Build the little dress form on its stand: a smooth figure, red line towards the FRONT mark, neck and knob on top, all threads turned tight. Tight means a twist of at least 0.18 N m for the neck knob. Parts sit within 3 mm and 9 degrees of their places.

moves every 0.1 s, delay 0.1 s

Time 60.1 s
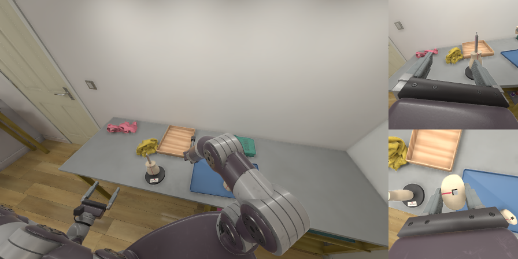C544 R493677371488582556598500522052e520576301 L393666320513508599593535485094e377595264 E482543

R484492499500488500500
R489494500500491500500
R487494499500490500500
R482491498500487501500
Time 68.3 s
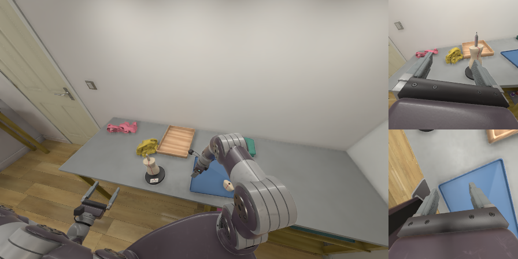C544 R502696354469594512537500593073e528583310 L393666320513508599592535485094e377595264 E482543

R520505495500504500500
R531508493500507500500e514501500 Le501500500
R540511491501510501503e519501502 Le502500500
R541511491501510501500e521504500
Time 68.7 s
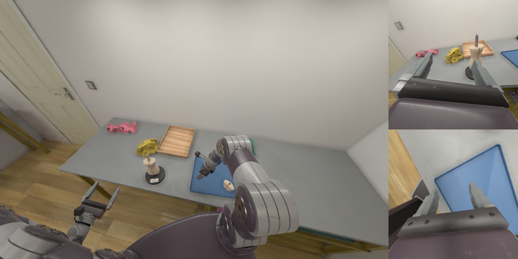C544 R513699352470594515545500589073e533584309 L393667320513507599593535485094e377595264 E482543

R537510491501508501500e520506498
R526507493501506501500e515504499
R517504496501504501500e510503500
R514504497501503500500e508503501
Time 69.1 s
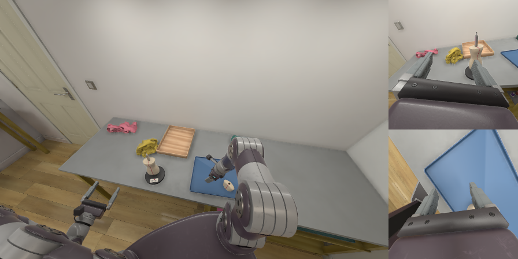C544 R526702349469593520554500584076e540585309 L393666320513508599592535485094e377595264 E482543

R517505496501504501500e510503501
R528507494502507502500e519506500
R539510492503510504500e528509499
R547513490504511505500e537512499
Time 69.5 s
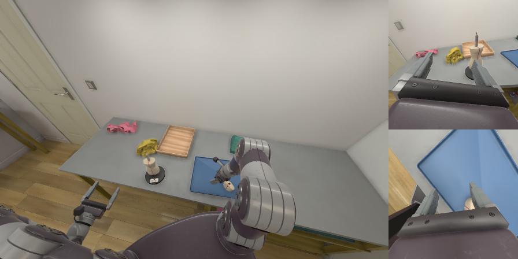C544 R536705347468592524561500579076e546587309 L393666320513508599593535485094e377595263 E482543

R551513490505512506500e543515498
R548513490506512505500e542515496
R541511492506510504500
R529507494504507503500
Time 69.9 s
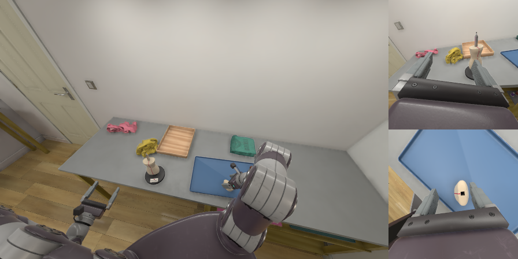C544 R555710343466586537573500568076e563593308 L393666320513508599592535485094e377594263 E482543

R518504497502504502500
R508502498501502500500
hold
hold
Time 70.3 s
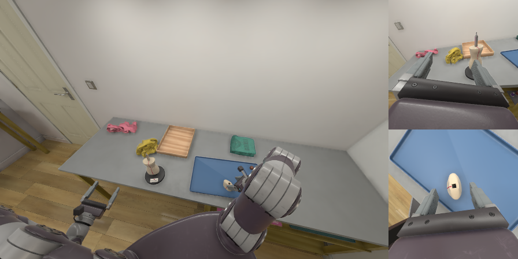C544 R562712342466584541577500564076e571596305 L393666320513508599592535485094e377594264 E482543

R500499500
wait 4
R500499500
hold
hold
hold
R499503501
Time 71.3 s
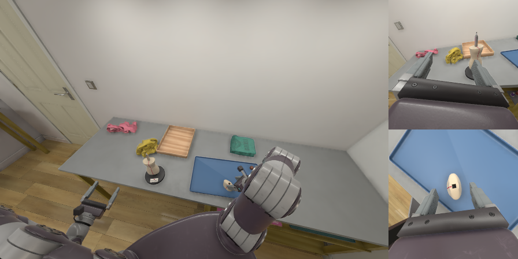C544 R562712342466585541577500564076e570596305 L393666320513508599592535485094e377594264 E482543

R497508503
R495516505
R494522507
R494525506
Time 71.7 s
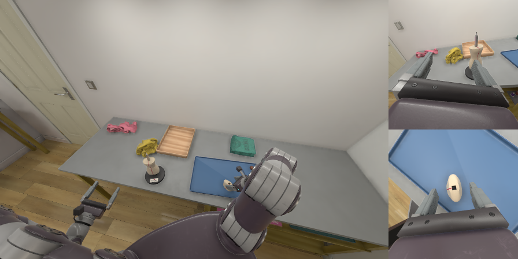C544 R561716344466584541577500564076e570600307 L393666320513508599592535485094e377594264 E482543

R495525505
R498519503
R500512500
R501505499
